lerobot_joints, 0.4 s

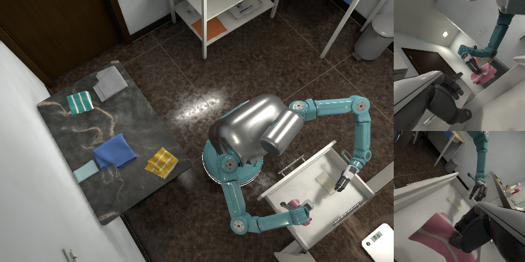R joints 87 25 -50 103 81 -88 -25, 554 -42 809, 11 -4 -99, 0 100 -4, 4, tips 15 30 124, 21 48 125, 4 49 125. L joints -49 118 39 96 32 49 47, 578 205 785, 23 -69 -68, -21 65 -73, 36, tips 15 -21 125, 21 -72 125, 4 -72 125. Torso joints 77. Base. Camera 407 -558 2409, -31 19 -93, 59 81 -3
{"right_j1.pos": 87.3, "right_j2.pos": 24.6, "right_j3.pos": -49.7, "right_j4.pos": 102.9, "right_j5.pos": 80.5, "right_j6.pos": -87.6, "right_j7.pos": -24.7, "right_grip.pos": 4, "right_thumb_x.pos": 15.2, "right_thumb_y.pos": 29.9, "right_thumb_z.pos": 124.2, "right_index_x.pos": 21.2, "right_index_y.pos": 48.3, "right_index_z.pos": 124.9, "right_middle_x.pos": 4.2, "right_middle_y.pos": 49.2, "right_middle_z.pos": 125.4, "left_j1.pos": -49.2, "left_j2.pos": 118.3, "left_j3.pos": 38.7, "left_j4.pos": 96.4, "left_j5.pos": 32.0, "left_j6.pos": 49.2, "left_j7.pos": 47.3, "left_grip.pos": 37, "left_thumb_x.pos": 15.3, "left_thumb_y.pos": -21.3, "left_thumb_z.pos": 124.8, "left_index_x.pos": 20.9, "left_index_y.pos": -72.4, "left_index_z.pos": 125.1, "left_middle_x.pos": 4.0, "left_middle_y.pos": -72.0, "left_middle_z.pos": 125.0, "t1.pos": 77.1, "forward.pos": 0.0, "left.pos": 0.0, "turn_left.pos": 0.0}

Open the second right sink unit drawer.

{"right_j1.pos": 86.1, "right_j2.pos": 23.2, "right_j3.pos": -53.5, "right_j4.pos": 101.3, "right_j5.pos": 72.8, "right_j6.pos": -83.7, "right_j7.pos": -29.3, "right_grip.pos": 0, "right_thumb_x.pos": 15.8, "right_thumb_y.pos": 40.2, "right_thumb_z.pos": 121.9, "right_index_x.pos": 20.3, "right_index_y.pos": 41.9, "right_index_z.pos": 122.2, "right_middle_x.pos": 4.6, "right_middle_y.pos": 45.7, "right_middle_z.pos": 123.7, "left_j1.pos": -48.8, "left_j2.pos": 118.4, "left_j3.pos": 38.0, "left_j4.pos": 95.7, "left_j5.pos": 31.5, "left_j6.pos": 49.0, "left_j7.pos": 47.9, "left_grip.pos": 37, "left_thumb_x.pos": 15.5, "left_thumb_y.pos": -21.4, "left_thumb_z.pos": 124.8, "left_index_x.pos": 20.9, "left_index_y.pos": -72.4, "left_index_z.pos": 125.1, "left_middle_x.pos": 4.1, "left_middle_y.pos": -71.3, "left_middle_z.pos": 124.7, "t1.pos": 77.1, "forward.pos": -0.1, "left.pos": 0.1, "turn_left.pos": 0.0}
